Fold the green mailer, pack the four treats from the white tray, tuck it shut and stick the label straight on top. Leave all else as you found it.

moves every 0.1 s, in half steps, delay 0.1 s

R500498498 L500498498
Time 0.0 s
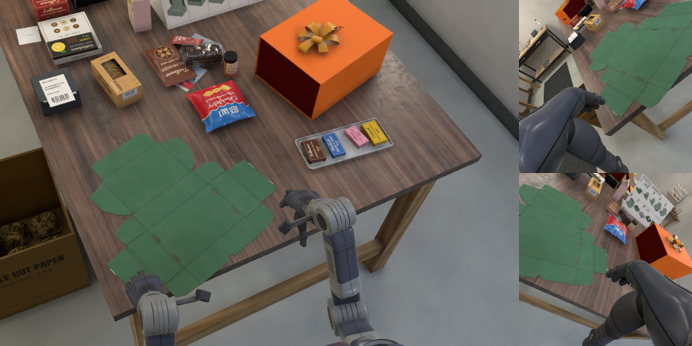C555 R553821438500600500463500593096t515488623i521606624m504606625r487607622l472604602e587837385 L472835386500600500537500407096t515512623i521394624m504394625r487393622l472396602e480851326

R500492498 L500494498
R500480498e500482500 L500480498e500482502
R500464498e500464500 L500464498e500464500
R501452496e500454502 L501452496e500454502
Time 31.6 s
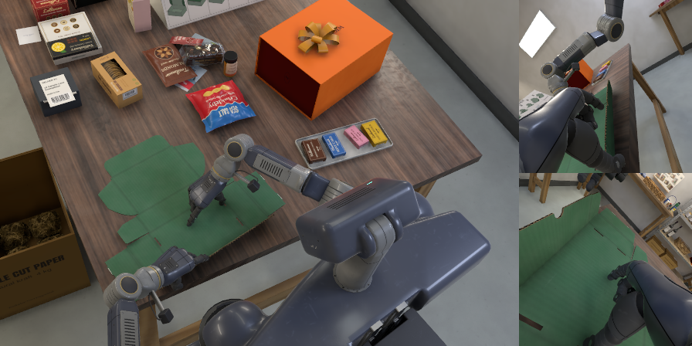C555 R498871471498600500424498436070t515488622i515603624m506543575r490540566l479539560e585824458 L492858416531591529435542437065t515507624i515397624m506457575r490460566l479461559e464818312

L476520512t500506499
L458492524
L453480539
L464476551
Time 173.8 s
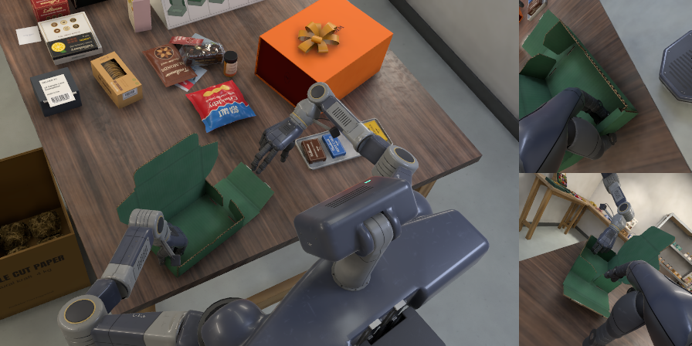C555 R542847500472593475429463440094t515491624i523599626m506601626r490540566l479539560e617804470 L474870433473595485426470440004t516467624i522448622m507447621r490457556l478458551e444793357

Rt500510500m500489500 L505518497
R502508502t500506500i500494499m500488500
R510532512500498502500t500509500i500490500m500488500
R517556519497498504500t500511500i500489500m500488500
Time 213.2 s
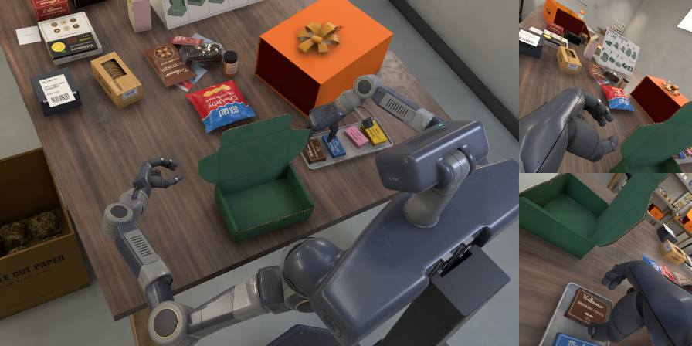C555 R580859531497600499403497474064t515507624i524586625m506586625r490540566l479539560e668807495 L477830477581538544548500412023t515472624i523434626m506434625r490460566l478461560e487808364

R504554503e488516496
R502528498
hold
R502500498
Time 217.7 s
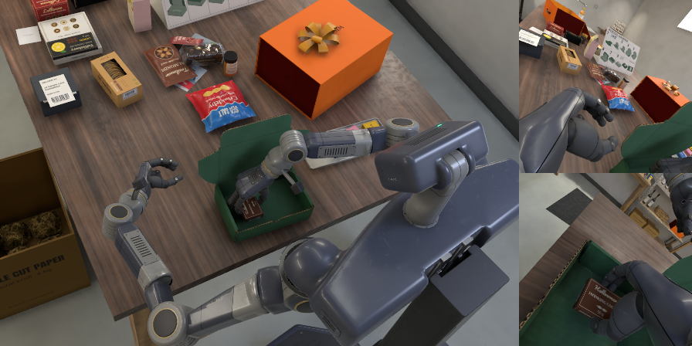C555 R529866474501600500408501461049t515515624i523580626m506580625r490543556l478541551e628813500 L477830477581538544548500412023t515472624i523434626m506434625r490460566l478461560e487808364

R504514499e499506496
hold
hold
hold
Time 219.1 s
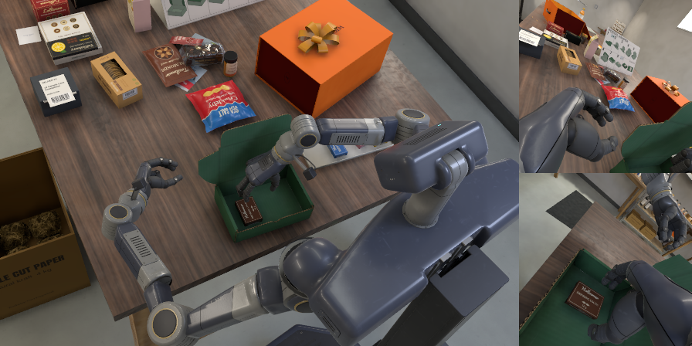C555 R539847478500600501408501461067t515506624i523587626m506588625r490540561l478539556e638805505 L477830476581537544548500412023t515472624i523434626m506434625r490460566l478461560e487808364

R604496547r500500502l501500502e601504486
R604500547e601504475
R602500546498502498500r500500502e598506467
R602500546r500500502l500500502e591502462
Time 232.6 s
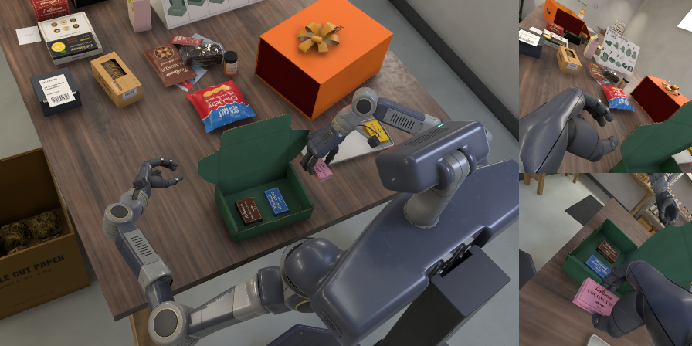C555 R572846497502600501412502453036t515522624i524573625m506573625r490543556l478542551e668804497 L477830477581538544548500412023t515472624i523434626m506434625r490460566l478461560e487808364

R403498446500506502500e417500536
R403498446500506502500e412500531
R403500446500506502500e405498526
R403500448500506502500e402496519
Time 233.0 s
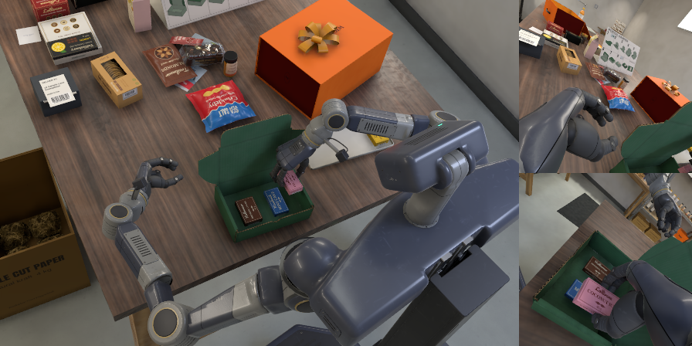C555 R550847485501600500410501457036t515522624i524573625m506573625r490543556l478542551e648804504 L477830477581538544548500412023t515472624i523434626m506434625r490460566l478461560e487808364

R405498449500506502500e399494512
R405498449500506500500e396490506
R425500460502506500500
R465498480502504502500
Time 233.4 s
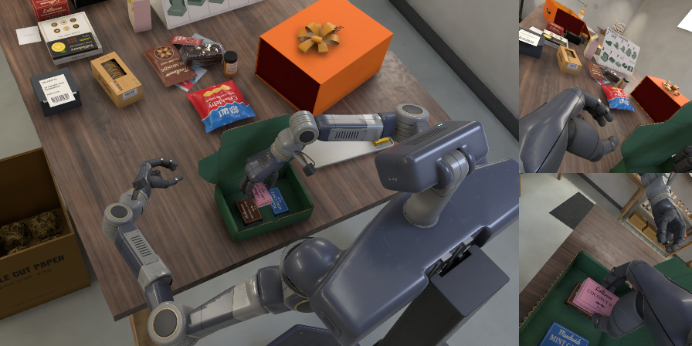C555 R530847474502600500408502460036t515522624i524573625m506573625r490543556l478542551e627802506 L477830477581537544548500412023t515472624i523434626m506434625r490460566l478461560e487808364

hold
hold
hold
hold
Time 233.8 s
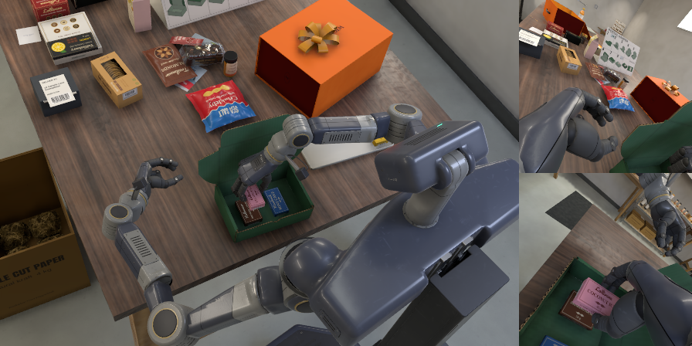C555 R530847474501600500408501461036t515522624i524573625m506573625r490543556l478542551e627802506 L477830477581538544548500412023t515472624i523434626m506434625r490460566l478461560e487808364

hold
R502500502
R504500503
hold
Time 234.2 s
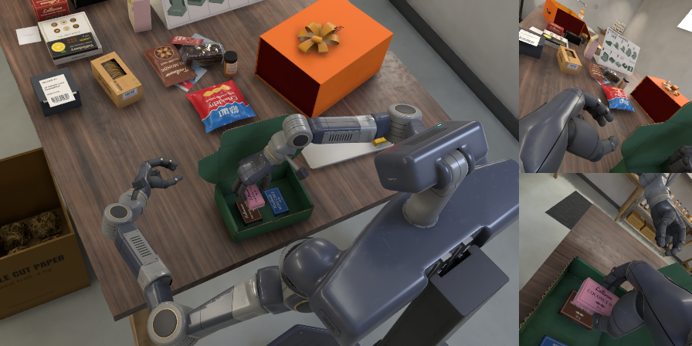C555 R529847474501600501408501461036t515522624i524573625m506573625r490543556l478542551e627802506 L477830477581537544548500412023t515472624i523434626m506434625r490460566l478461560e487808364

hold
hold
R500542502
R495582505
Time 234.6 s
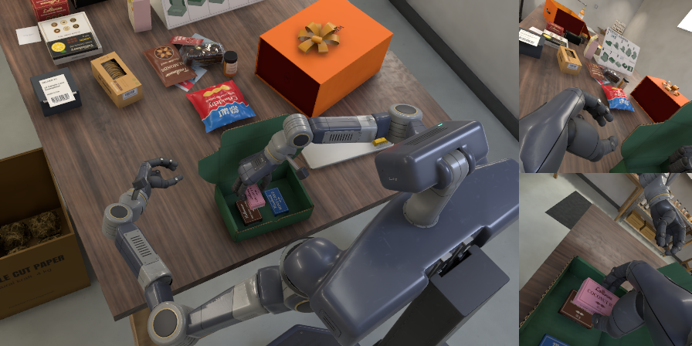C555 R529850475501600501408501461036t515522624i524573625m506573625r490543556l478542551e627804505 L477830476581538544548500412023t515472624i523434626m506434625r490460566l478461560e487808364

R495586505e499536482
R499564504
R504534501
hold
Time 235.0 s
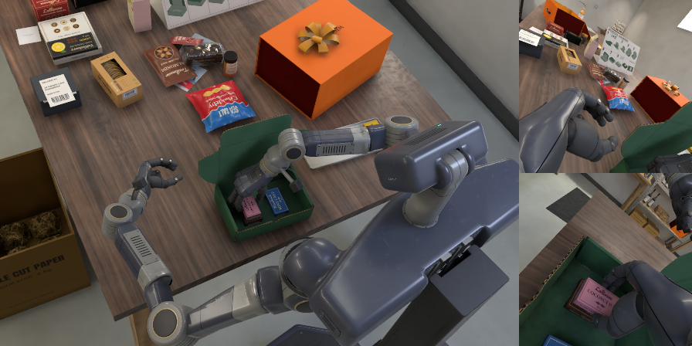C555 R528865476501600500408501461036t515522624i524573625m506573625r490543556l478542551e627810502 L477830477581538544548500412023t515472624i523434626m506434625r490460566l478461560e487809364

hold
R502498498
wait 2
Rt500513497i499494499m500494498
R502496498t501500500i500499500m500499500
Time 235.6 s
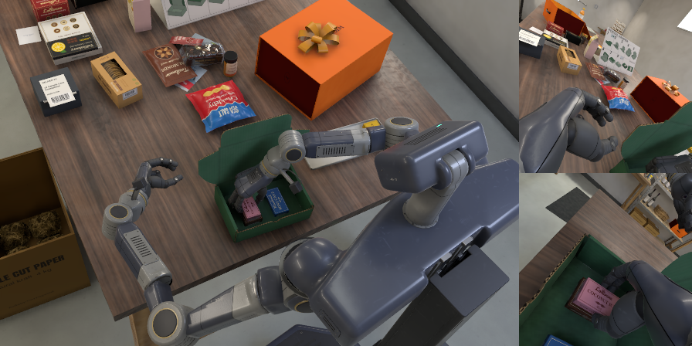C555 R528865476501600501408501461037t515522624i524573625m506573625r490543556l478542551e627810502 L477830477581538544548500412023t515472624i523434626m506434625r490460566l478461560e487809364

R502492498t500499500i500502500m500501500
R504484499t500498500i500503500m500503500
R506450501t500497500i500504500m500504500
R513418506t500491500i500507500m500508500r500499502l500499501
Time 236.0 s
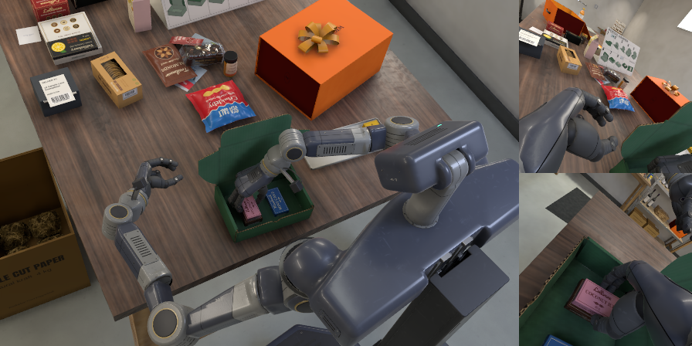C555 R529860476501600501408501461043t515519624i524577625m507576625r490543556l478542551e628809503 L477830477581537544548500412023t515472624i523434626m506434625r490460566l478461560e487809364

R540420518r500496503l500499504e531464521
R566440531r500499505l500499503e560472518
R585468540i500502500r500499503l501499505e580490505
R594490543r500501505l500500503e590502492
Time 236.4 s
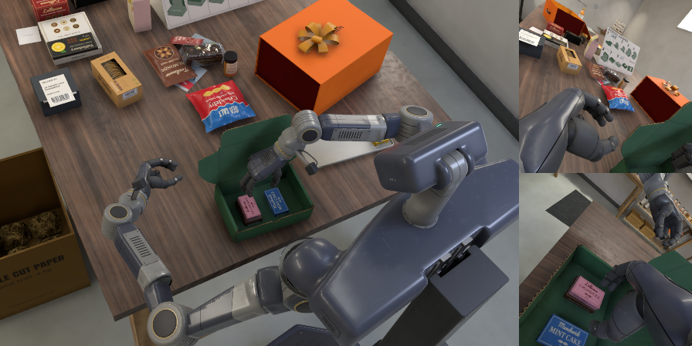C555 R541847482500600501408501461057t515511624i524582625m507583625r490541560l478540555e640803506 L477830476581537544548500412023t515472624i523434626m506434625r490460566l478461560e487809364

R598498544500498498500l500500503
R596500543l500500502
R594500545r500500502
R594500545e580496470
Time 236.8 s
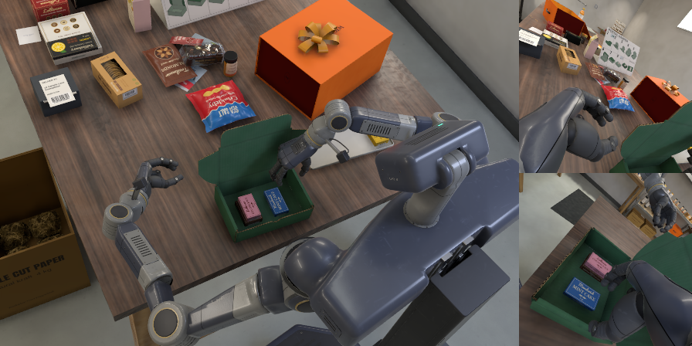C555 R561846492501600501408501461058t515510624i524583625m507583625r490541564l478540558e660805500 L477830477581538544548500412023t515472624i523434626m506434625r490460566l478461560e487808364

R594498545498498498500
R594498547r500499501l501499501
R589500552
R586500560e547490471
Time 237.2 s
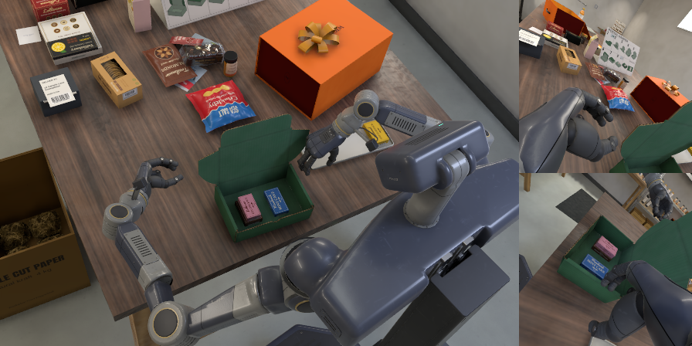C555 R581846502501600501408501460058t515510624i524583625m507583625r490540566l479539559e676805492 L477830477581538544548500412023t515472624i523434626m506434625r490460566l478461560e487809364

R581500567e535484481
R576500571e524486488
R574500572500498498500e517488493
R573500574e510486500
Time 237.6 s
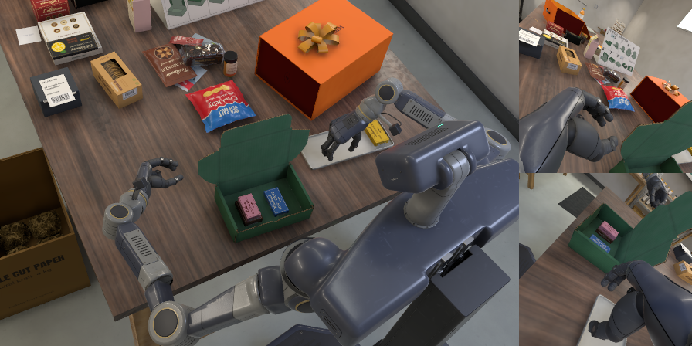C555 R598847518502600501409502459058t515510624i524583625m507583625r490540566l479539560e683802488 L477830477581538544548500412023t515472624i523434626m506434625r490460566l478461560e487809364

R571500574e506484503
R572500572e501482508
R572500572e498482512
R572500572e491482519
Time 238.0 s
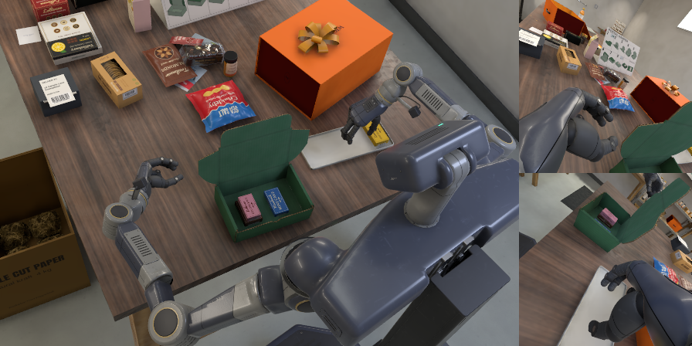C555 R614847534502600500409502459058t515510624i524583625m507583625r490540566l479539560e684799489 L477830477581538544548500412023t515472624i523434626m506434625r490460566l478461560e487809364

R571498574502498498500e486478524
R570504570e479478529
R560528558e474492526
R544548543e470504522
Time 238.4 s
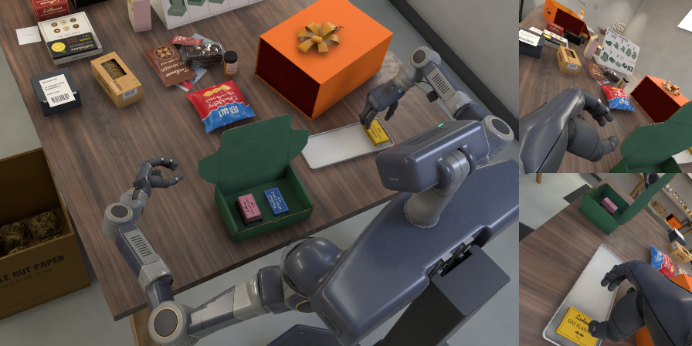C555 R627848548502600501409502458058t515510624i524583625m507583625r490540566l479539560e681795492 L477830477581538544548500412023t515472624i523434626m506434625r490460566l478461560e487809364

R525536522
R507512505
hold
hold
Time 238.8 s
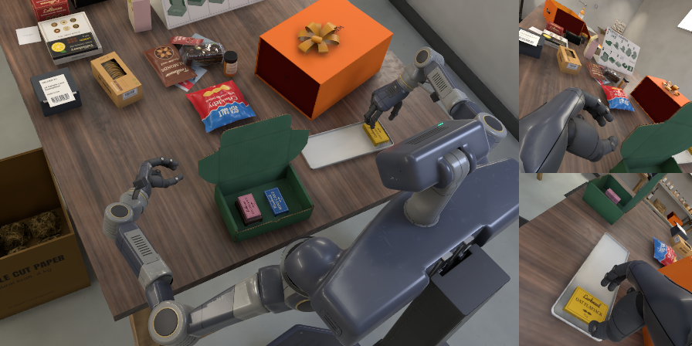C555 R631854553502600501409503458058t515510624i524583625m507583625r490540566l479539560e678796495 L477830477581538544548500412023t515472624i523434626m506434625r490460566l478461560e487808364

hold
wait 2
R499498496
hold
hold
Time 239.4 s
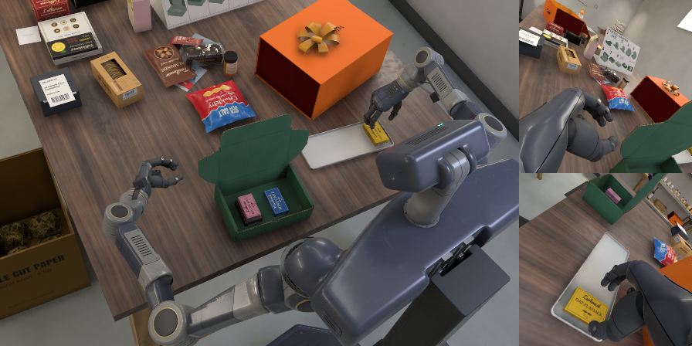C555 R631854552503600501409503458058t515510624i524583625m507583625r490540566l479539560e678796495 L477830477581538544548500412023t515472624i523434626m506434625r490460566l478461560e487808364

hold
R502536498500502500500
R502570500500506500500
R500572500
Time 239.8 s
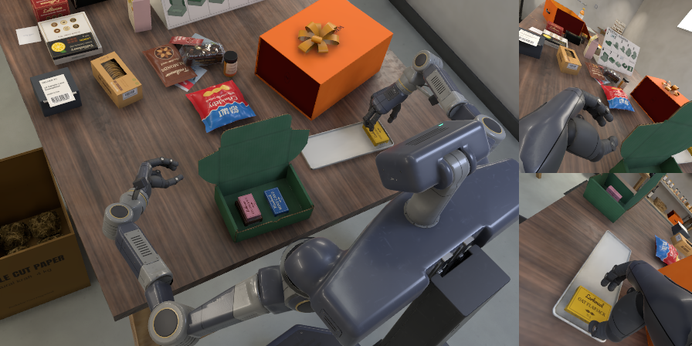C555 R631862552503600501408503460058t515510624i524583625m507583625r490540566l479539560e676800494 L477830477581538544548500412023t515472624i523434626m506434625r490460566l478461560e487808364

R500552498
R500526498
hold
R501502496t499501500
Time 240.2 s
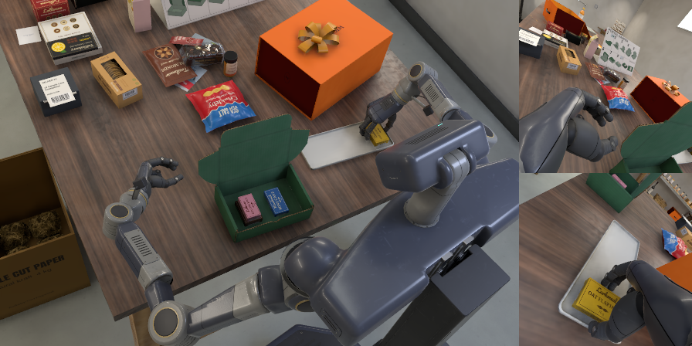C555 R631869553503600501408503461058t516510624i524583625m507583625r490540566l479539560e674803494 L477830477581538544548500412023t515472624i523434626m506434625r490460566l478461560e487808364

hold
Rt500501500i500496500m500496500
Ri500493500m500492500
Rt500508500i500497500m500497500l500500499
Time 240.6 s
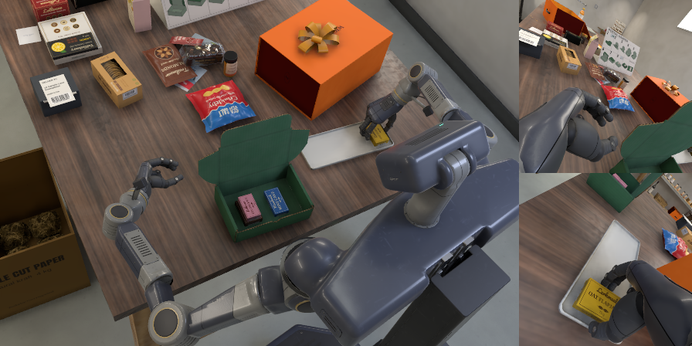C555 R631869552503600502408503461055t515510624i524579625m506579625r490540566l479539560e674803494 L477830477581538544548500412023t515472624i523434626m506434625r490460566l478461560e487808364

Rt501517499i499496500m500496499r500500497l500500498
Rt502526496i499492499m499493498l501500497
Rt502525496i499491499m499492498r500500497
R498494498t502525495i499486498m500487497r500500497l501501497
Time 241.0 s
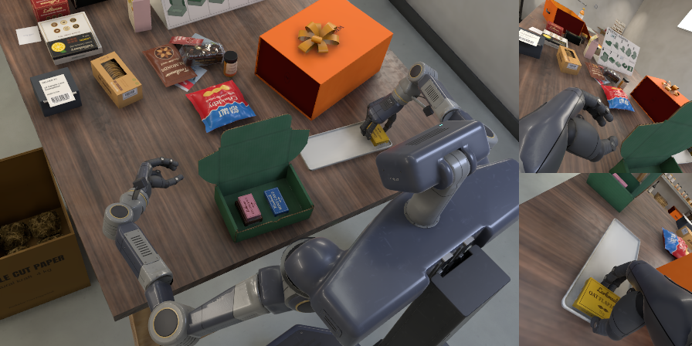C555 R631869552503600502408504461045t515518624i523578625m506578625r490540563l479539557e674803494 L477830477581538544548500412023t515472624i523434626m506434625r490460566l478461560e487808364

R498456498i499485498m500486497r500500497e512478504
R497416495i499485497r500500497l500500498e524462504
R489400482t501525494r500500497l500500498e531460497
R473410465l500500498
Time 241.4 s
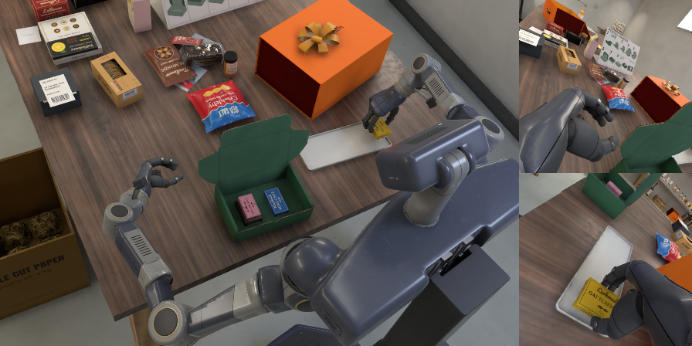C555 R630855551503600502408503461044t515517624i523576625m506576625r490540559l479539554e679797494 L477830477581538544548500412023t515472624i523434626m506434625r490460566l478461560e487809364

R454440446
R438472432t502526494i499487498r500501498l500501498
R429492424e511518481
R427496424e506516485
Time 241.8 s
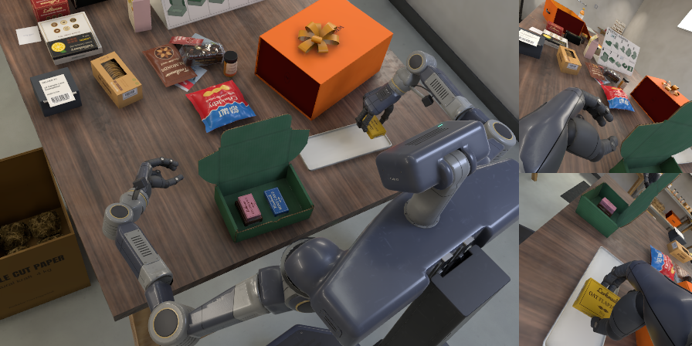C555 R617847538503600502408503461044t515517624i523576625m506576625r491541557l479540552e683798489 L477830477581538544548500412023t515472624i523434626m506434625r490460566l478461560e487808364

R429498422r499501499l500501499e502518490
R429498422e497518493
R429498422498500502500e492516499
R427496422r500502499e487512504
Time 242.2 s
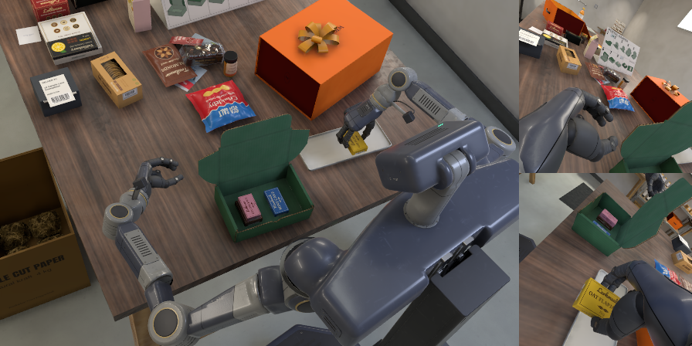C555 R602846521503600501408503461044t515517624i523576625m506576625r490542556l478541551e683801488 L477830477581538544548500412023t515472624i523434626m506434625r490460566l478461560e487808364

R427498422500500502500e482512509
R427498424e478512513
R426498428e468510521
R421498433500500502500e457508530
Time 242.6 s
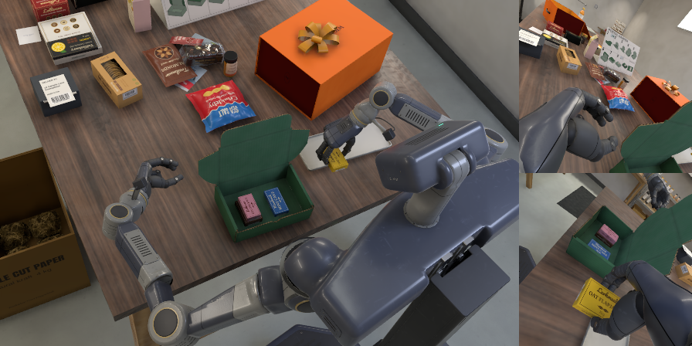C555 R587846507502600501408502461044t515517624i523576625m506576625r490543555l478541551e680803489 L477830477581538544548500412023t515472624i523434626m506434625r490460566l478461560e487808364

R417500436e446508534
R414500442e436506536
R412500444500502502500e427504537
R411500446e421502536
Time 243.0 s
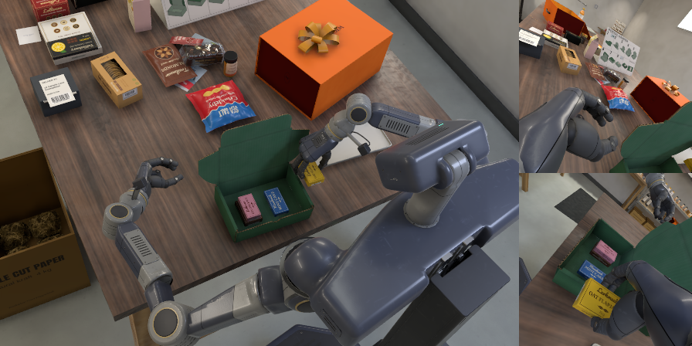C555 R566847493502600500408502461044t515517624i523576625m506576625r490543555l478541551e665804499 L477830477581538544548500412023t515472624i523434626m506434625r490460566l478461560e487808364

R413498446500500502500e414502531
R419498451e417500525
R450498468
R486498488
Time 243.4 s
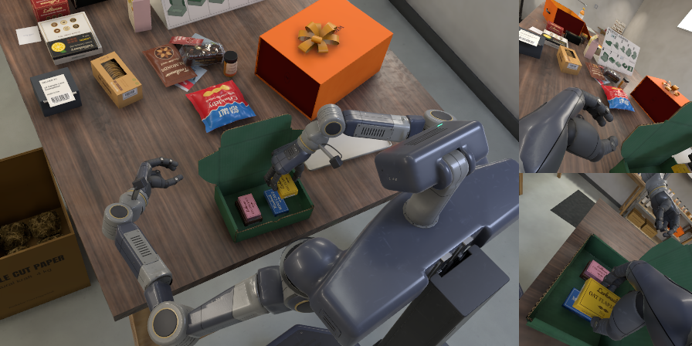C555 R550847483502600500408502461044t515517624i523576625m506576625r490543555l478541551e648804504 L477830477581537544548500412023t515472624i523434626m506434625r490460566l478461560e487809364

hold
hold
hold
hold
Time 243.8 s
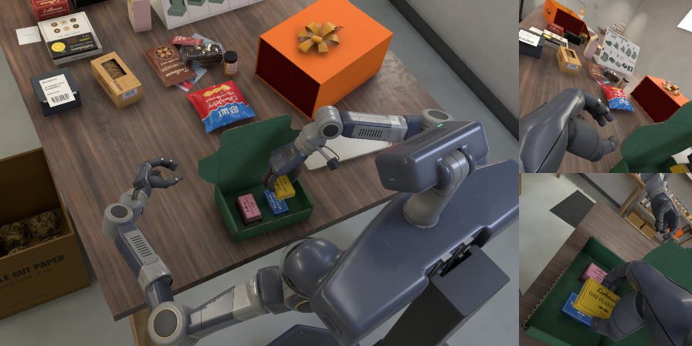C555 R550847483501600500408501461044t515517624i523576625m506576625r490543555l478541551e649804504 L477830477581538544548500412023t515472624i523434626m506434625r490460566l478461560e487809364

R502500500
hold
hold
hold
R500544498
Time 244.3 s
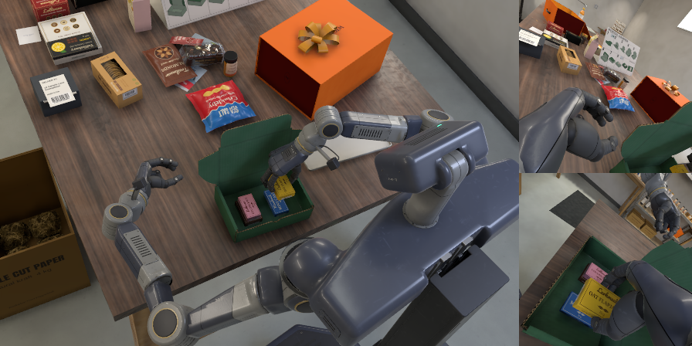C555 R550847483501600500408501461044t515517624i523576625m506576625r490543555l478541551e649804504 L477830477581538544548500412023t515472624i523434626m506434625r490460566l478461560e487809364

R499586496
R501588496e501538478
R502564498e501524484
R502534500e499512492
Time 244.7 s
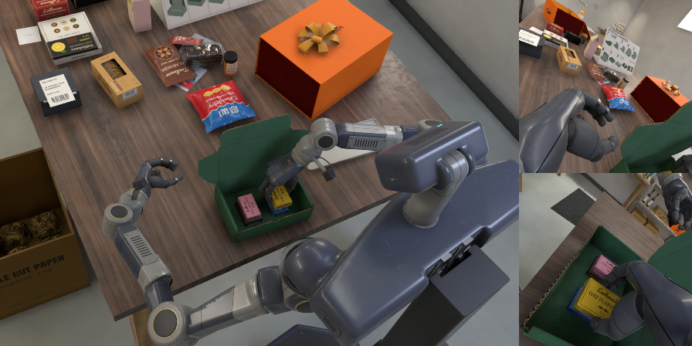C555 R549861482501600500408501461044t515517624i523576625m506576625r490543555l478541551e649811500 L477830477581538544548500412023t515472624i523434626m506434625r490460566l478461560e487809364

R502510498
hold
hold
Rt502520496i499490498m500490497
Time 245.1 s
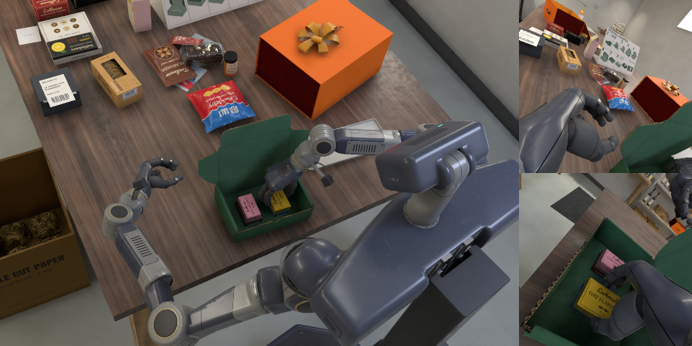C555 R549865482501600500408501461045t515517624i523576625m506577625r490543555l478541551e649812499 L477830477581538544548500412023t515472624i523434626m506434625r490460566l478461560e487809364

R502498500t501507499i500497499m500497499
R502496498t500499500i500501500m500501500
R502488498t500498500i500502500m500502500
R506452501t500497500i500503500m500503500
R514418504498502500500t500496500i500504500m500504500
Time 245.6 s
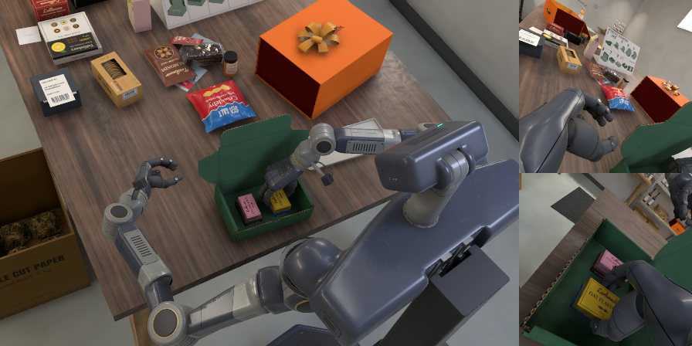C555 R549863483501600500408501461049t515515624i523579625m507579625r490543555l478541551e649812500 L477830477581538544548500412023t515472624i523434626m506434625r490460566l478461560e487809364

R537414512492516499500t500493500i500506500m500506500r500498504l500499503e533468509
R560430519482530497500t500495500e561478495
R574446530476538496500r500498507l501498506
R580458535472542498500r500500504l500499503
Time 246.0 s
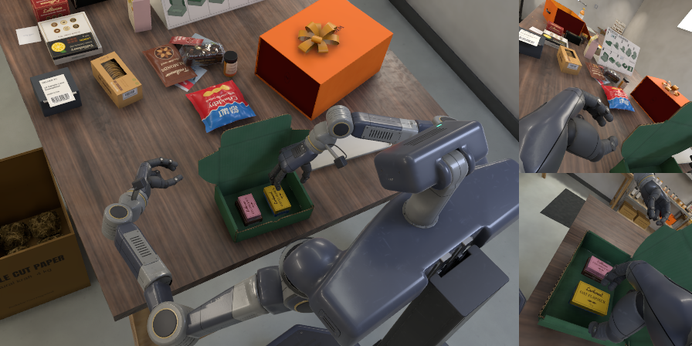C555 R561845487502599489402499480061t515508624i523585625m507585625r490541560l478540554e662806499 L477830477581537544548500412023t515472624i523434626m506434625r490460566l478461560e487809364

R577472538465544501500r500500502l500500502
R575482538463544504500r500500502l500500502e574518439
R575484540461544504500t500501500e569518434
R575486540461544504500r500500502e557516434
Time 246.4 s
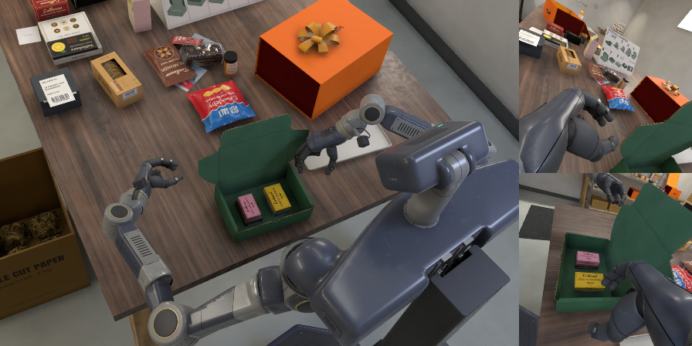C555 R577840494491593464401496514062t515508624i523585625m507585625r490541564l478539558e679810486 L477830477581538544548500412023t515472624i523434626m506434625r490460566l478461560e487808364

R575486540461546506500r500500502l501500502e549516435
R571488537465542505500e540512441
R543492523477526503500
R515498506r500499501
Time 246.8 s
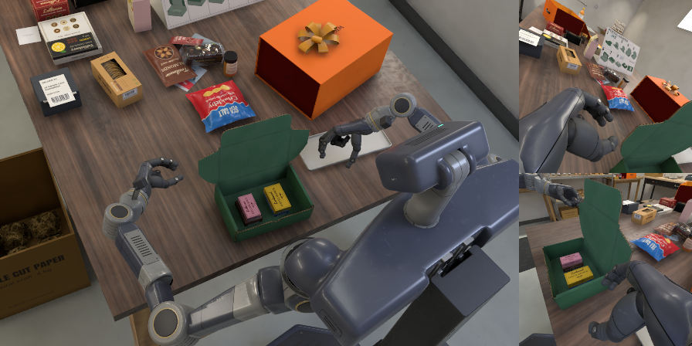C555 R589837501475582448409499541061t515509624i523585625m507585625r490541565l479539559e687813475 L477830477581538544548500412023t515472624i523434626m506434625r490460566l478461560e487809364

hold
hold
hold
hold
